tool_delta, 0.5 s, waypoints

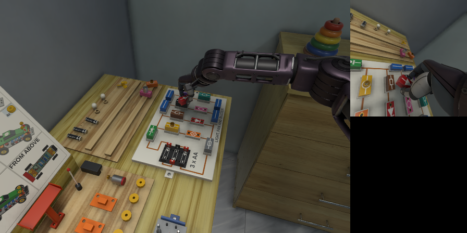R 43 461 559, -1 100 1, -54 -1 84, 9, tips 13 25 104, 13 54 105, 6 37 53, -9 35 47, -18 35 43. Base. Camera 568, 1 70 72, 100 -2 0

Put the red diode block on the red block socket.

R501501501500500500491t501512496i502487496m500500500r500500500l500500500 B524587387
